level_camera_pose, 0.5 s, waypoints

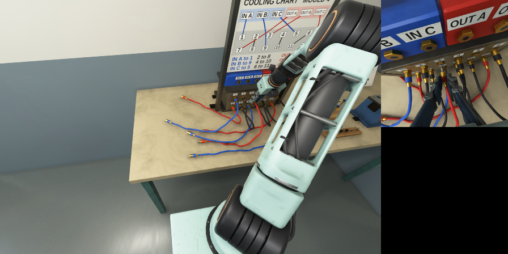R 349 565 656, -7 91 40, 99 0 17, 15. Base. Head -9 50. Camera 690, 0 77 64, 100 0 0
R587641414493591540599500517015 B500500500 E500500

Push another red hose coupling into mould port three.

R587641420493591542599499517000
